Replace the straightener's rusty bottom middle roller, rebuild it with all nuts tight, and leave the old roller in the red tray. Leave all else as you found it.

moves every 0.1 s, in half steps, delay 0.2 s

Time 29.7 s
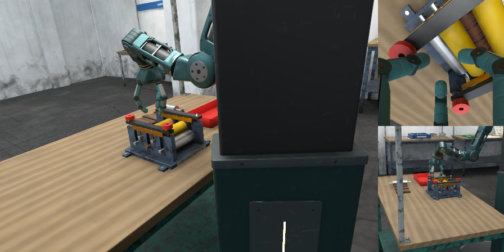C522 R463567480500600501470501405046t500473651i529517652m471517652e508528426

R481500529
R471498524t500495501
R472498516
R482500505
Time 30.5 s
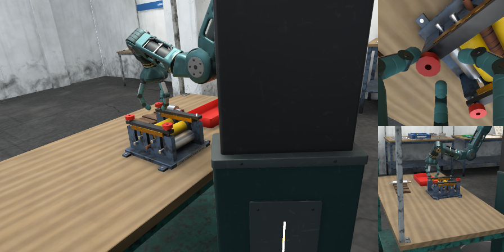C522 R461567489500600500468500405054t500461653i529517652m471517652e505526431

R492500496t500507498
R476500497t500508498
R463500491
R462500479t500509498
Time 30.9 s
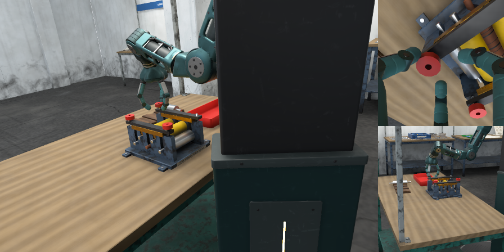C522 R461567489500600500469500405054t500462653i529517652m471517652e505526431

R475500466t500510498
R497500459t500511498
R518500459t500510498
R541500468
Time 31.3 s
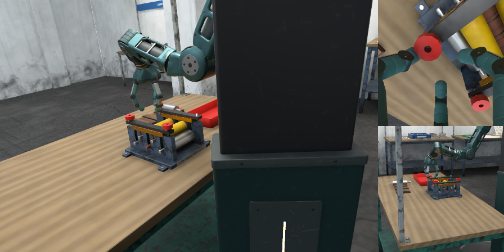C522 R454567487500600501469501405053t500463653i529517652m471517652e501524431

R548500482t500501500
R544502502t500496501
R533502517t500494501
R515502526t500493502
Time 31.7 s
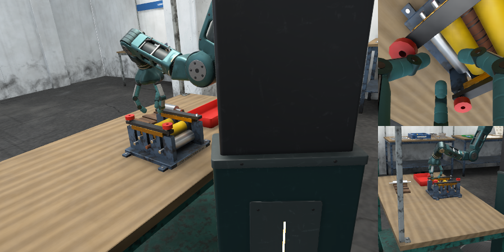C522 R460567480500600501469501405045t500475650i529517652m471517652e506527426

R502500535t500494502
R488498551t500494502
R481498558t500496501
R487500538t500498500
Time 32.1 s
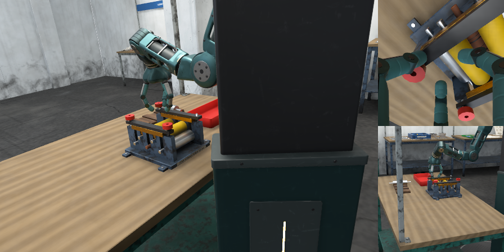C522 R465567485500600500469500405050t500468652i529517652m471517652e508528428

R494500513t500500499
hold
Rt500501500
hold
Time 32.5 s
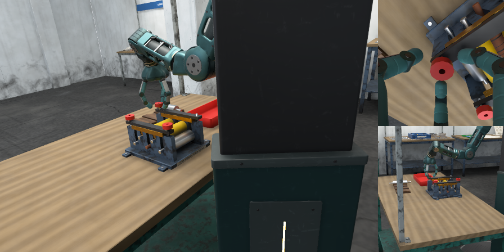C522 R462567493500600500469500405052t500464653i529517652m471517652e504525433

Ri499500500
Rt500506500i495497500m505497500
Rt500511500i490494500m510494500
Rt500512500i490494500
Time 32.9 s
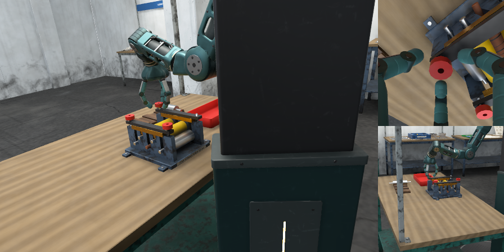C522 R462567493500600500469500405051t500465653i529517652m471517652e504525433

R502500499t500511500i490494500m510494500
Rt500504499i496497499m504498499
Rt500506497i492495496m508495496
Rt500509495i487493493m513492493
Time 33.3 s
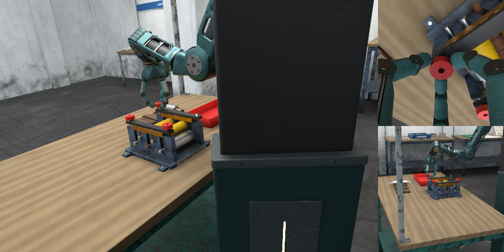C522 R462567493500600500469500405030t500477653i520512653m479512653e504525433

R500500500500498500500
R500500500500480500500t500509496
R500498500500456500500
R500498500500440500500
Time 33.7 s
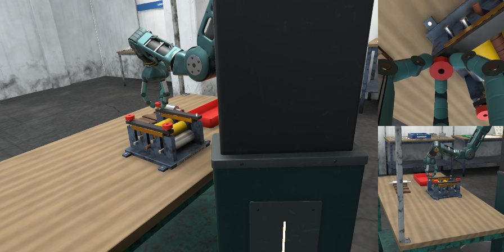C522 R462567493500600500471500404027t500479652i519511652m481511652e505525433

R500498500500436500500
R502500499500436500500
R500498500500436500500
R504484502500456500500
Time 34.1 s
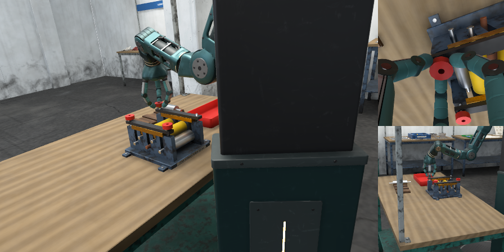C522 R462567493500600500507500400027t500479652i519511652m481511652e509527431

R511462502501484502500
R539468508501510502500
R576492517500526500500
R598514521497534499500
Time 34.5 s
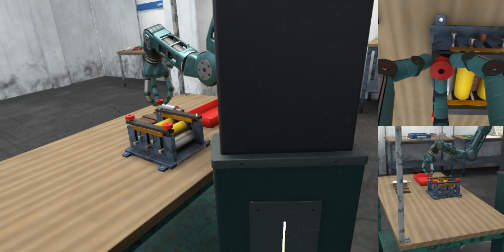C522 R463562493500600501536501407027t500479652i519511652m481511652e512528431

R602524523500536500500
R598532521500538500500
R593534520500538500500
R587534519499538498500
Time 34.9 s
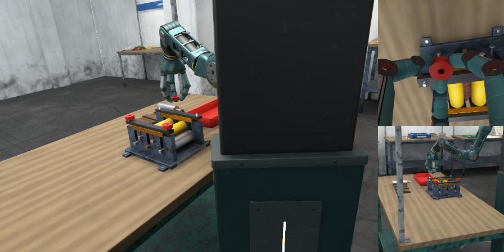C522 R483565498499600500513500401027t500479652i519511652m481511652e521531428

R584534518501538497500
R584534518502538499500
R584534518500538500500
R585534520500538500500
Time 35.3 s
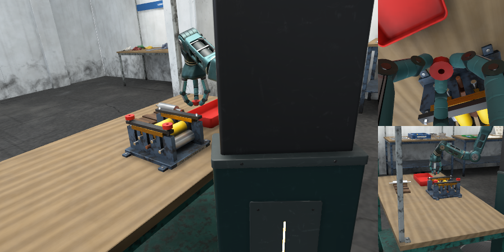C522 R499571501500600500489500401027t500479652i519511652m481511652e525532427

R587534522501538497500
R588538521501538497500
R590542519502538499500
R587554519500536500500
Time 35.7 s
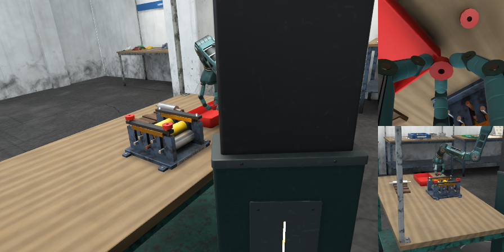C522 R519580506500600500459500409027t500479652i519511652m481511652e530533427

R582564518500534500500
R557564513502526499500
R528558506502514499500
R506536501502506499500
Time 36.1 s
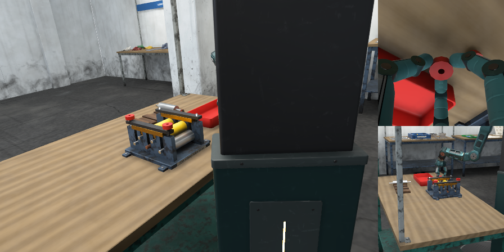C522 R535590509499600500439499421027t500479652i519511652m481511652e533532430

R500514500
hold
Rt500508497i487494494m513493493
Rt500507497i489494494m512493494
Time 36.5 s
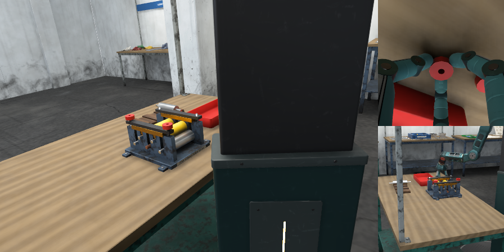C522 R539598510499600500434500425027t500479652i519511652m481511652e533532431

Rt500503499i495497498m506497498
Rt500500499i501500500m500500501
Rt500499500m499501500
Rt500498500i501501500m498501500
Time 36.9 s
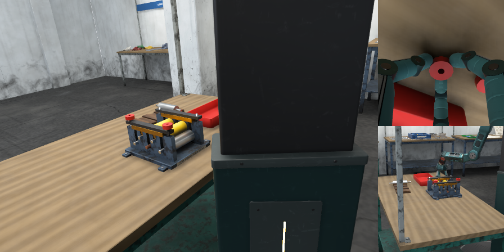C522 R539598510500600501434500425027t500478652i519511652m481511652e533532431

R500498500t500498500i502501500m498501499
R500496500t500496500i503502500m497502500
R500482500t500491500i508505500m492505500
R497462499t500491500
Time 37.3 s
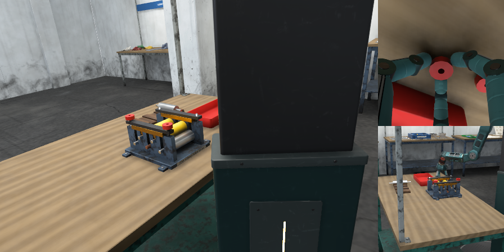C522 R539597510500600501434500425032t500476652i521512652m478513652e533532431

R477446491500496500500
R451442477500490500500i503502500
R427446467499486498500t500499501
R415452463499484498500
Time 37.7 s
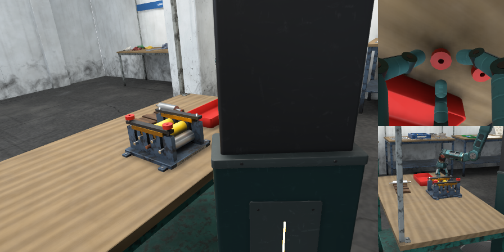C522 R536589509500600501435500424050t500467652i528516652m471517652e532532428

R410456462498484501500
R408458460498482501500
R408456460498482501500
R408456460498482501500
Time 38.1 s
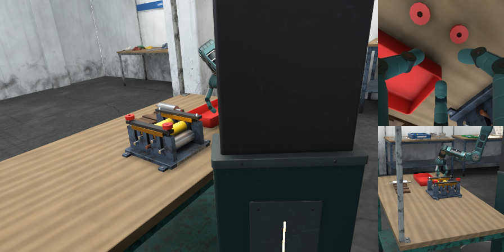C522 R521580502501600501443501418051t500466653i529517652m470517652e530533425

R408458460498480501500
R408458460498480501500
R408460460498480501500
R408464460498480501500
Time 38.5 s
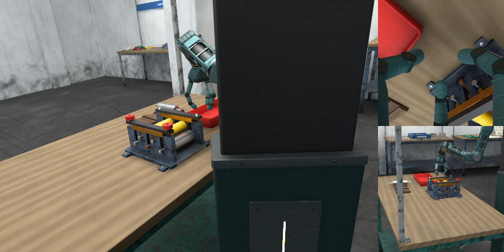C522 R501571493501600500455501411051t500466653i530517652m470517652e525533423

R406470460500480500500
R405474458500480500500
R403476456498480501500
R403476456498480501500
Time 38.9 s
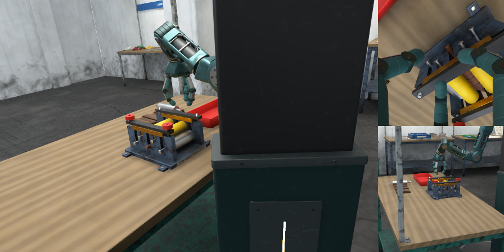C522 R480563484501600501470501405051t500466653i530517652m470517652e516531424

R403476459498480501500
R403478459498480501500
R402478457499482503500
R405478458501484502500
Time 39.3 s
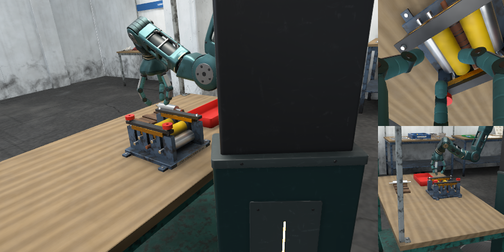C522 R462559476501600500482500402051t500466653i530517652m470517652e508529424

R422506466500484500500
R446546476498486501500
R472566487498490501500
R492560496499494503500
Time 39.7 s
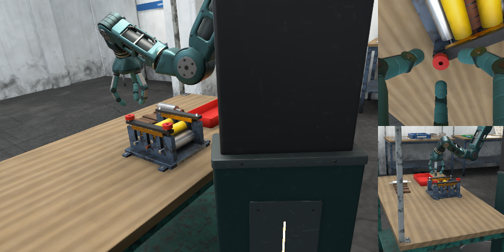C522 R443556468501600501494501400051t500466653i530517652m470517652e496524424

R500538500
R503516501
hold
hold
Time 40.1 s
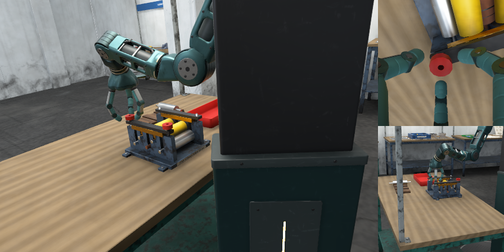C522 R439568466500600500500500400051t500466653i530517652m470517652e498525422

R486500476
R473502453
R474500450
R487500458
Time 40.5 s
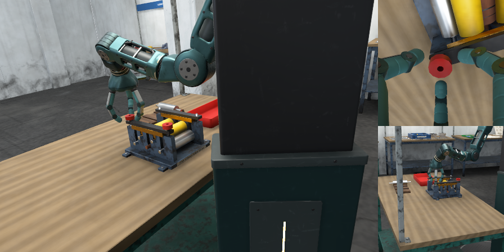C522 R438568464500600500499500400051t500466653i530517652m470517652e498525421

R507500464499500498500t500506498
R525502469t500508498
R544502480t500508498
R558500493t500505499
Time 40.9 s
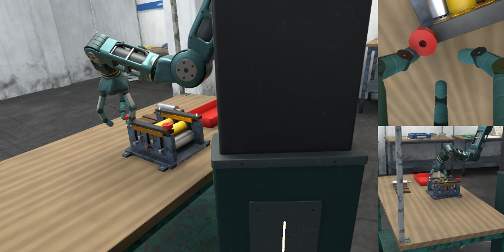C522 R434568456499600500500500400055t500461654i530517652m470517652e496525418

R557500513
R540502528t500495501
R514502536t500494501
R493502533t500494501
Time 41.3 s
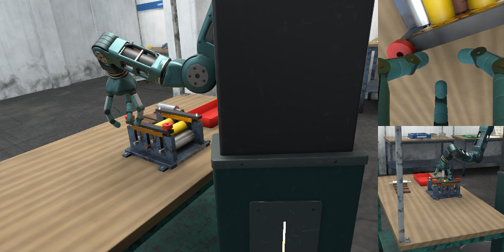C522 R444568454500600500500500400047t500472651i530517652m470517652e504529416

R474500527t500495501
R462498516t500495502
R452498503
R452500489
